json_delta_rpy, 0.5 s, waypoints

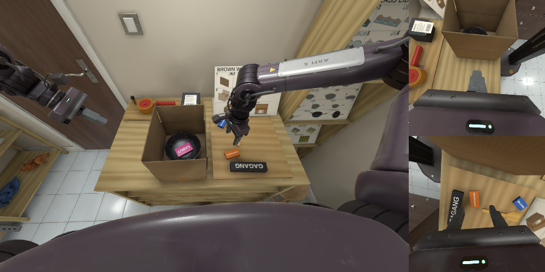R 447 -164 984, -1 0 -100, 97 26 0, 58. L 487 332 1105, -4 -58 -82, -100 7 0, 0. Base. Head -6 56. Camera 127 -5 1490, 55 -6 -83, -10 -99 0

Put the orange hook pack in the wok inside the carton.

{"right": {"position": {"x": -5.9, "y": -27.4, "z": -97.0}, "rotation": {"roll": -0.2, "pitch": -0.1, "yaw": -2.2}}, "left": {"position": {"x": 0.0, "y": -0.4, "z": 0.4}, "rotation": {"roll": 0.1, "pitch": 0.0, "yaw": 0.0}}, "base": {"forward": -0.1, "left": 0.0, "turn_left": 0.0}, "head": {"pan": -0.1, "tilt": 0.0}}
